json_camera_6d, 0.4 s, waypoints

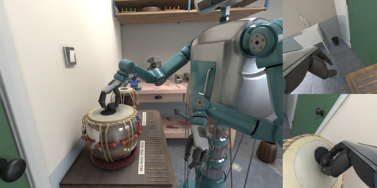R -156 62 704, 2 97 26, -88 14 -46, 42, tips 15 17 124, 21 74 125, 5 74 125. L 178 253 509, -32 92 22, -11 -27 96, 11, tips 15 -29 125, 15 -65 126, 6 -44 74. Base. Camera 526, -3 -96 -27
{"right": {"position": [-0.156, 0.062, 0.704], "rotation": [0.481, 0.216, -0.850, -0.877, 0.143, -0.460], "gripper": 0.042, "thumb": [0.015, 0.017, 0.124], "index": [0.021, 0.074, 0.125], "middle": [0.005, 0.074, 0.125]}, "left": {"position": [0.178, 0.253, 0.509], "rotation": [-0.942, -0.277, -0.187, -0.112, -0.267, 0.957], "gripper": 0.011, "thumb": [0.015, -0.029, 0.125], "index": [0.015, -0.065, 0.126], "middle": [0.006, -0.044, 0.074]}, "base": [0.000, 0.000, 0.000]}

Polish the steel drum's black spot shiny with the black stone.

{"right": {"position": [-0.161, 0.084, 0.659], "rotation": [0.478, 0.222, -0.850, -0.878, 0.156, -0.453], "gripper": 0.026, "thumb": [0.020, 0.059, 0.109], "index": [0.020, 0.048, 0.117], "middle": [0.006, 0.059, 0.120]}, "left": {"position": [0.176, 0.253, 0.509], "rotation": [-0.943, -0.275, -0.187, -0.112, -0.266, 0.957], "gripper": 0.010, "thumb": [0.015, -0.029, 0.125], "index": [0.015, -0.065, 0.126], "middle": [0.006, -0.044, 0.075]}, "base": [0.000, 0.000, -0.001]}
